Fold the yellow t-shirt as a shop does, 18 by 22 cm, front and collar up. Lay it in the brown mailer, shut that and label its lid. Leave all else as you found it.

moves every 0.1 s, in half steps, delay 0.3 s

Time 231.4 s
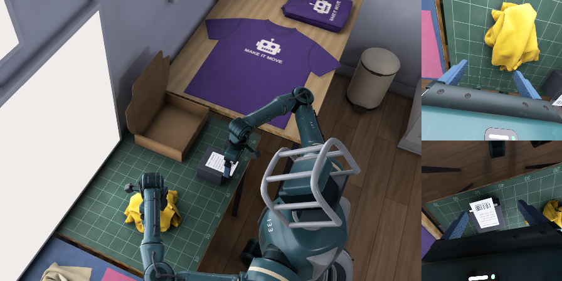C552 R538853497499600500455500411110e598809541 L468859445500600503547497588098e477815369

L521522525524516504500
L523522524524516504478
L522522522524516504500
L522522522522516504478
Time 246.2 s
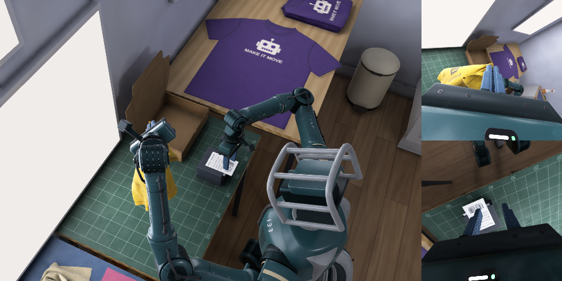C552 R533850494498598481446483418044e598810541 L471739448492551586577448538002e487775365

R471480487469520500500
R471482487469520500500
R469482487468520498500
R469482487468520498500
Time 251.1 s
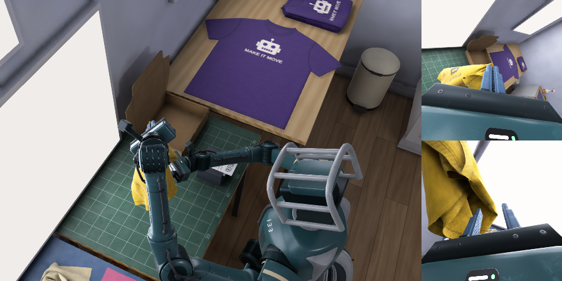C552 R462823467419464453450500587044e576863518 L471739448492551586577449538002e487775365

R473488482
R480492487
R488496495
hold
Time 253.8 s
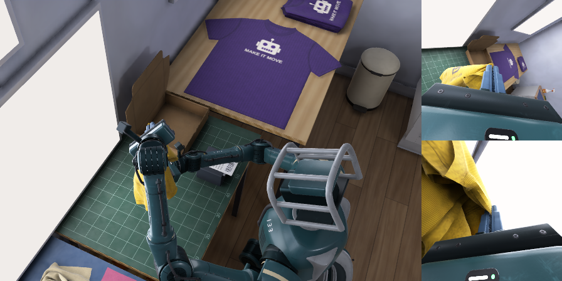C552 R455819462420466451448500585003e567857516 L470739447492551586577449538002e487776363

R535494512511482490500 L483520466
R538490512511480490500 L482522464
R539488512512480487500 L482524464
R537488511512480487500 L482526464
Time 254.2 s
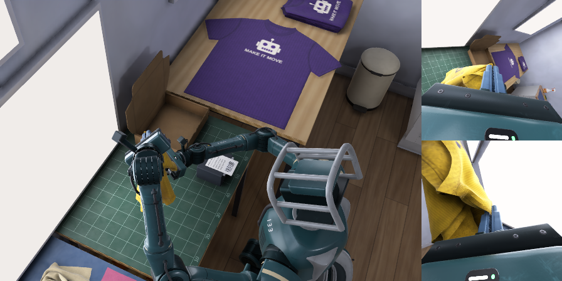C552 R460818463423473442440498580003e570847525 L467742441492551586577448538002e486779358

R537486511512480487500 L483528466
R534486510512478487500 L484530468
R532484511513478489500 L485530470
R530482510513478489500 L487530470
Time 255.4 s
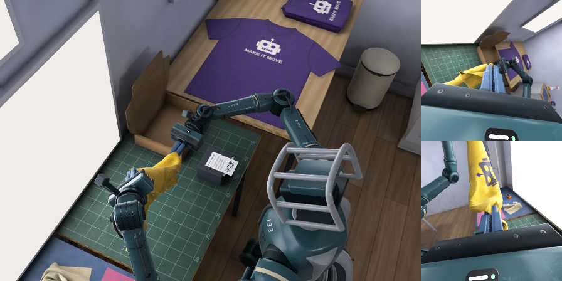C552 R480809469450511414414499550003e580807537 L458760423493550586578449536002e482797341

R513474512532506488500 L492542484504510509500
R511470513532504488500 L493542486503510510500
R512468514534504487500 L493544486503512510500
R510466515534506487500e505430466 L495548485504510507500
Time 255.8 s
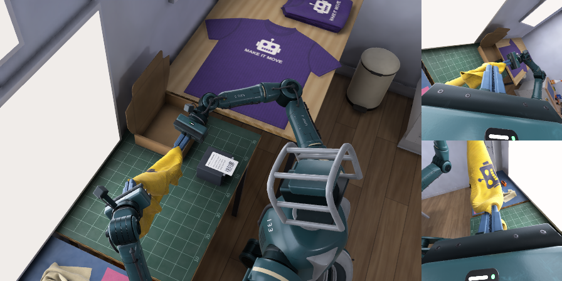C552 R483805472449535422415494553003e584792535 L457768419496547588584454529002e483804334

R512466514532506488500e506432463 L496548487504510509500
R511462513532506488500 L496548488503510510500
R509462513532506488500 L496550491503510510500
R506462513532506488500 L496550493502510508500
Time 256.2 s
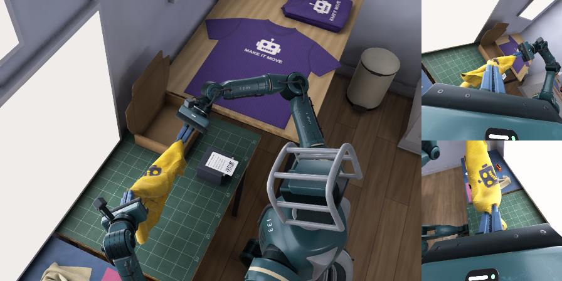C552 R485798475450557435417489554003e585778529 L455778416499544590589459521002e484812329

R506462513530504489500 L496548493504510507500
R507464510527504491500 L499544494504508507500
R504468509522504491500 L500540496504506507500
R504472507519504493500 L499532498501506506500
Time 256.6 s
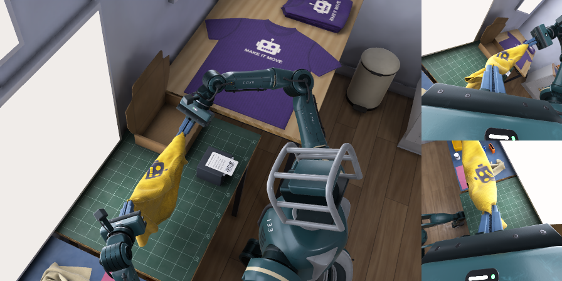C552 R487791478453574452418483555003e585766521 L454788414503542591592464514002e487819324

R501476506515502495500 L499528498500506504500
R502482504512502496500 L499522498502504504500
R501486502510502497500 L500516500
L500508500501502502500
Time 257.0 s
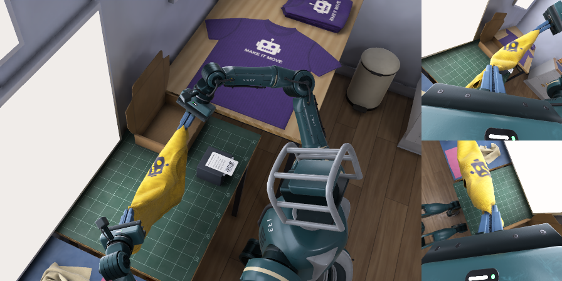C552 R488784479457584467418479554003e582759513 L454797413505540591595469508002e489824321

hold
R501500502 L500500500
hold
hold
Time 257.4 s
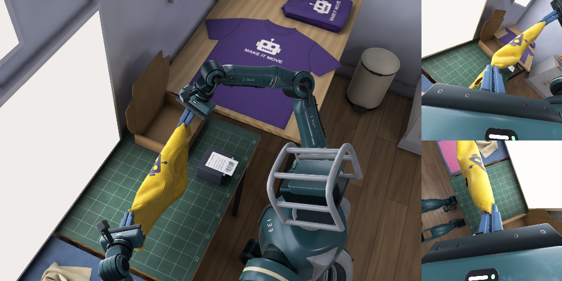C552 R489781480459587474419477553003e581757510 L454800413507540592595470506002e490825320

hold
hold
hold
hold
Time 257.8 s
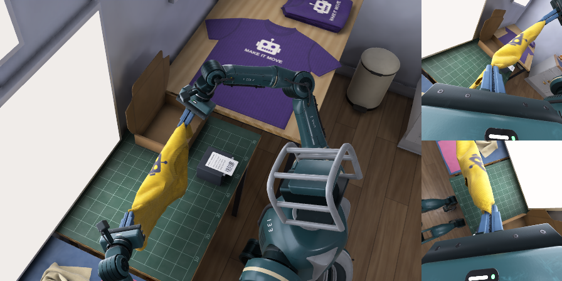C552 R489781480458587473419477553003e581757510 L454800413507540592595471505002e490825320

hold
hold
hold
hold
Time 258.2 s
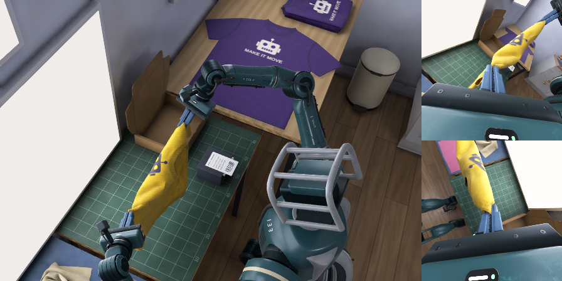C552 R489781480458587473419477553003e581757510 L454800413507540592595471506002e490825320

hold
hold
hold
hold
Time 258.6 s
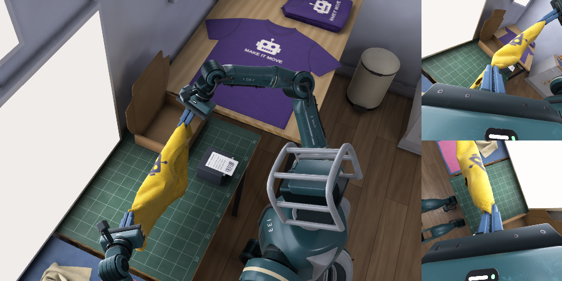C552 R489781480458587473419477553003e581757510 L454800413507540592595471506002e490825320

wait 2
R496498497 L501510502
R493494495 L501520506
R487490491 L501534511e508506489
R483488488 L503544514
R480486487 L504550518
R479484486 L504552521
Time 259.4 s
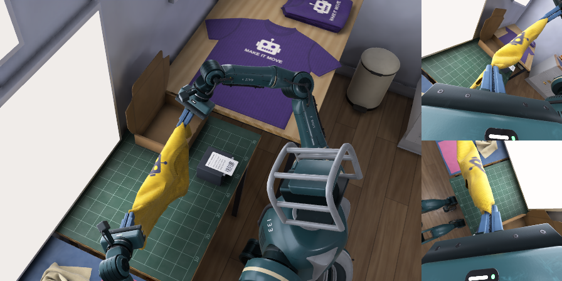C552 R488780479458587473419478553003e580757509 L454803414507539592595471505002e491826319

R479484486 L505554524
R479484486 L506552526
R478484487 L507550528
R478484487 L508548530
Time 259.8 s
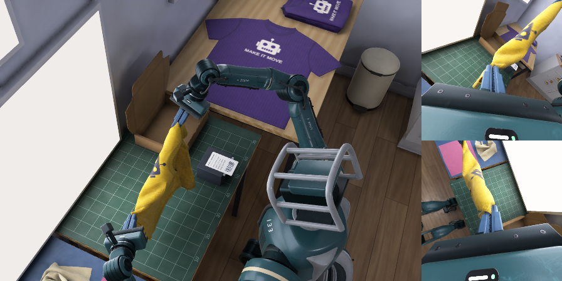C552 R484777477459587473418478553003e576757506 L455813418507539592595470505002e492829317

R477484485 L509548531
R479484484 L511546535
R479484486 L510542538
R479484486 L513542540
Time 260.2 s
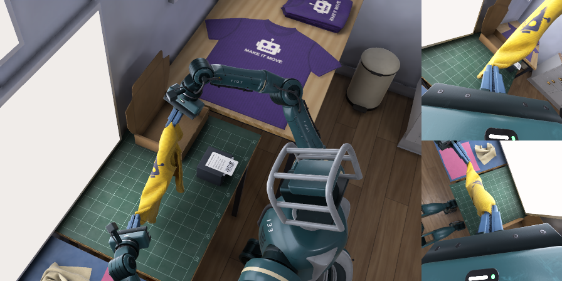C552 R479774474459587473418478553003e570756501 L457824424507539592595470505002e493834318

R480484487 L513538538
R481486489 L511532535
R487488491 L510524529
R490492494 L506516521
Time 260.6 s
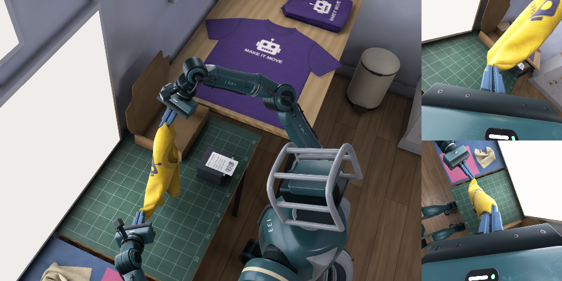C552 R475771471459587473418478553003e564757495 L459833432507539592595470505002e492838321

L504508512
hold
hold
hold
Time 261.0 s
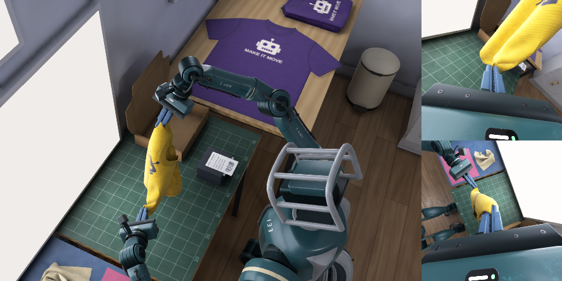C552 R472769469459587473418478553003e560758490 L461838438507539592595470505002e491841325

hold
hold
hold
L500500500498500501540
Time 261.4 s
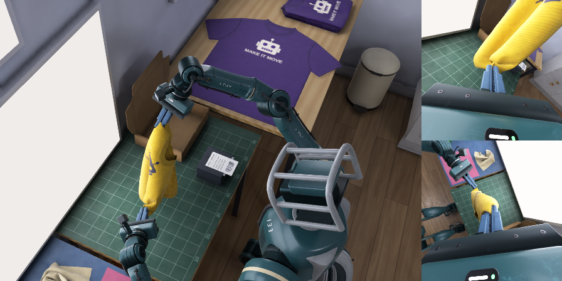C552 R472769469459587473418478553003e560758490 L461838438507539592595470506002e491841325

L500500500498500501540
L500500500500500500540
L502502499500500500540
L500502500500500500540
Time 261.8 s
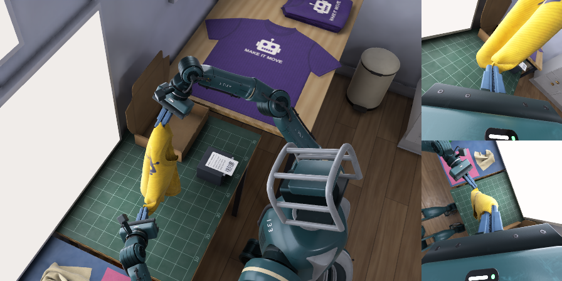C552 R472769469459587473418478553003e560758490 L461838438507540591595471506002e491841325

L500500500500500500536
hold
hold
hold
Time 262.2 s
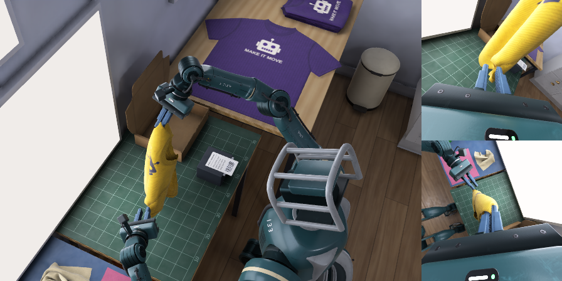C552 R472769469459587473418478553003e560758490 L461838438507540591595471506021e491841325

hold
hold
hold
hold
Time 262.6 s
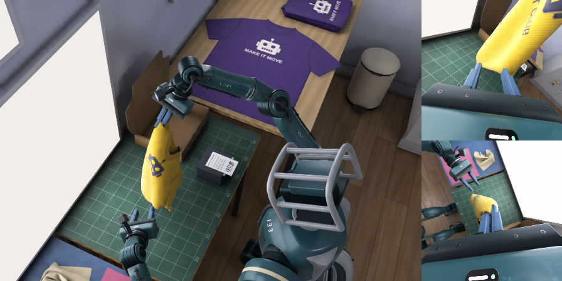C552 R472769469459587473418478553003e560758490 L461838438507540591595471506044e491841325

hold
L500498491
L501494479
L503490465
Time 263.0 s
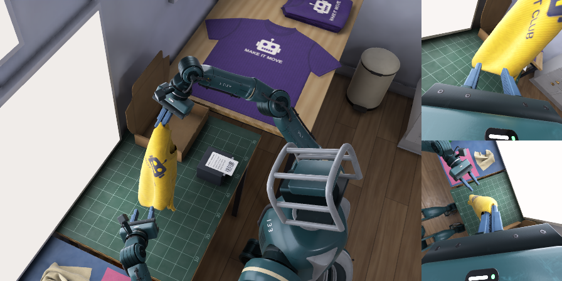C552 R472769469459587473418478553003e560758490 L461838438507540591595471506044e491841325

L503486456e517478462
L502486450
L502486450
L503486452
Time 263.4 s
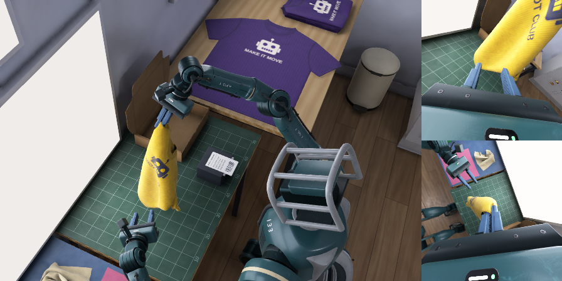C552 R472769469459587473418478553003e560758490 L461836432507540591595471506044e493840322

L503486452
L503486452
L504486453
L503488461
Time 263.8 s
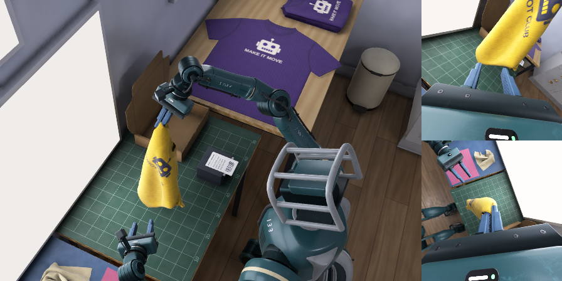C552 R472769469459587473418478553003e560758490 L461833422507540591595471506044e497835313

L502492472
L500496487
L500498496
hold
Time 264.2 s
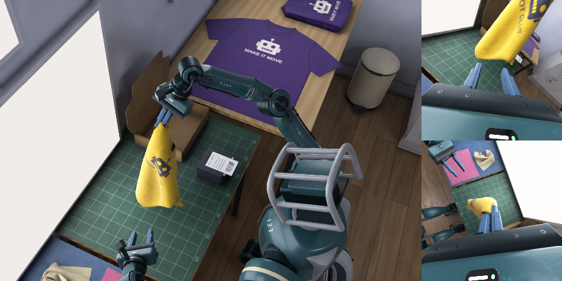C552 R472769469459587473418478553003e560758490 L462831413507540591595471506044e502831307

hold
hold
hold
hold
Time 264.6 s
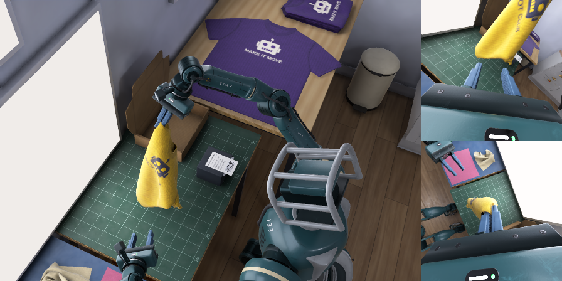C552 R472769469459587473418478553003e560758490 L462830412507540591595471506044e503830305

hold
hold
hold
hold
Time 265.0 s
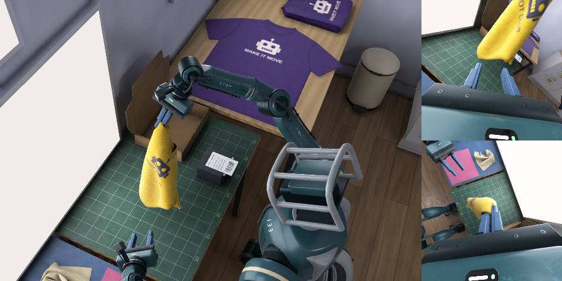C552 R472769469459587473418478553003e560758490 L462830412507540591595471506044e503830305

hold
hold
hold
hold
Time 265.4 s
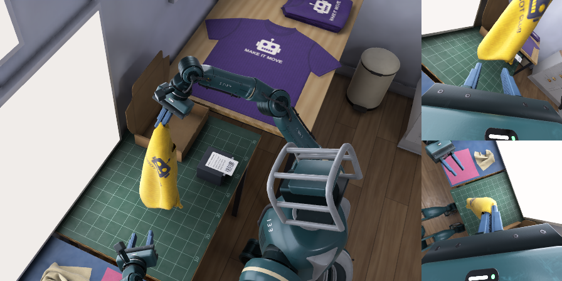C552 R472769469459587473418478553003e560758490 L462830412507540591595471506044e503830305

hold
hold
hold
hold
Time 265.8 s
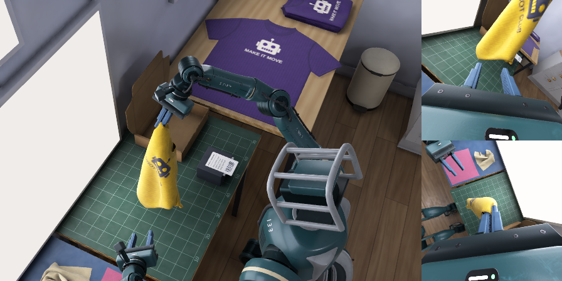C552 R472769469459587473418478553003e560758490 L462830412507540591595471506044e503830305

hold
hold
hold
hold
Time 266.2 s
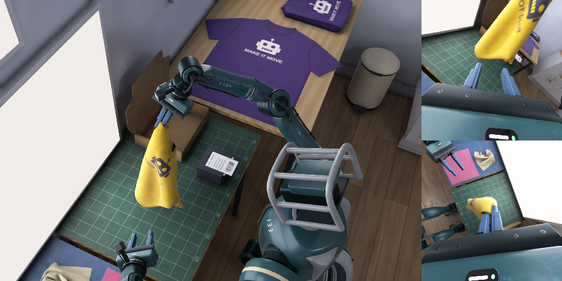C552 R472769469459587473418478553003e560758490 L462830412507540591595471506044e503830305

hold
hold
hold
hold
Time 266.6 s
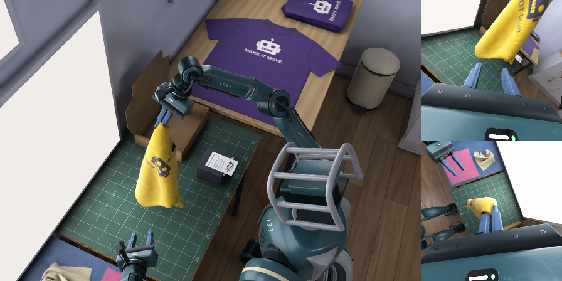C552 R472769469459587473418478553003e560758490 L462830412507540591595471506044e503830305

hold
hold
hold
hold
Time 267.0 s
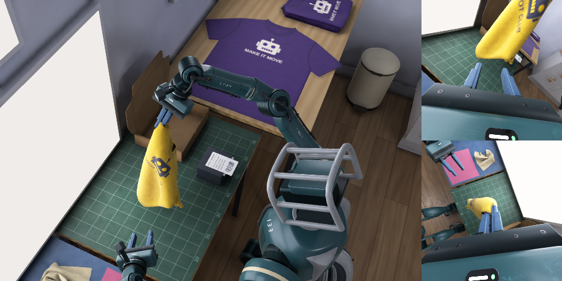C552 R472769469459587473418478553003e560758490 L462830412507540591595471506044e503830305

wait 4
R500500500500502500500 L501500502
R500500500499506498500 L502500504503500501500
R501500502497510499500 L501500506
R501500502497512499500 L501502506501498502500
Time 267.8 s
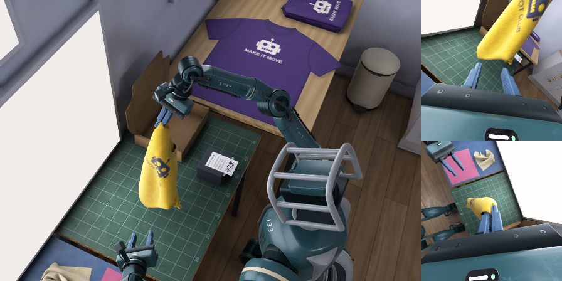C552 R472769469459587473418478553003e560758490 L462830412507540591595471506044e503830305

R502500504496514497500 L504502507502498504500
R502502504495516498500 L504502509504498503500
R501502502494518496500e510490497 L505500511504498503500
R500500504494520496500 L506500513504498504500
